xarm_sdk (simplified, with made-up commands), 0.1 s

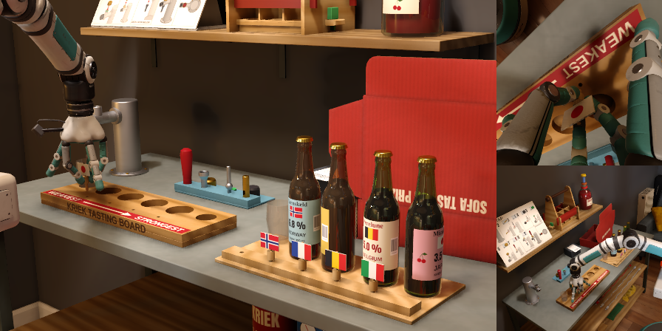R 682 280 77, 0 0 -100, 98 -18 0, 9, tips 0 -12 146, 98 -32 141, 7 10 146, -7 10 146, -99 -32 141. Camera -522 -933 510, 82 52 -24, 53 -85 -2
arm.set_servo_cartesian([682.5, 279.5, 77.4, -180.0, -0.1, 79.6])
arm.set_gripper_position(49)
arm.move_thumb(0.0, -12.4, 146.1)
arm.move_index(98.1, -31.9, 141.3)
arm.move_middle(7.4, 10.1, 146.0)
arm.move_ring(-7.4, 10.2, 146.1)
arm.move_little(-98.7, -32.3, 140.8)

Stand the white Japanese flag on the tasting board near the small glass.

arm.set_servo_cartesian([683.3, 282.5, 74.9, -180.1, -0.3, 79.6])
arm.set_gripper_position(0)
arm.move_thumb(0.0, -3.3, 140.8)
arm.move_index(99.9, -32.5, 140.6)
arm.move_middle(1.9, 2.8, 140.8)
arm.move_ring(-1.9, 3.0, 140.9)
arm.move_little(-100.9, -33.1, 139.5)
